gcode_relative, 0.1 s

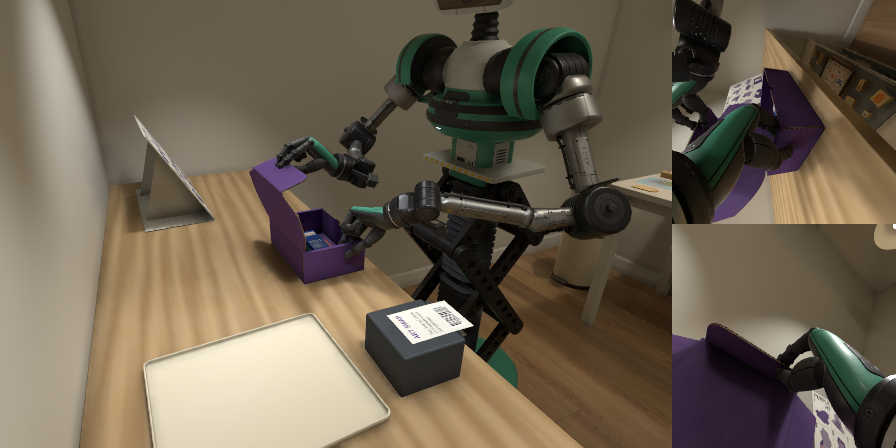R 545 -28 231, 96 0 -28, 28 0 96, 0, tips 15 41 124, 23 52 126, 9 53 125, -10 43 56, -22 42 51. L 448 111 57, 64 -13 -76, 9 99 -10, 3, tips 15 -39 124, 22 -57 125, 7 -57 125, -10 -43 56, -22 -42 51. Base. Camera 830 833 475, -40 -83 -39, -90 44 1

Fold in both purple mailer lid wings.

T1 G91 G1 X0.2 Y0.9 Z-3.9 A0.1 B-1.3 C0.0 S0.0
T2 G91 G1 X0.0 Y0.0 Z0.0 A0.0 B0.0 C0.0 S0.0
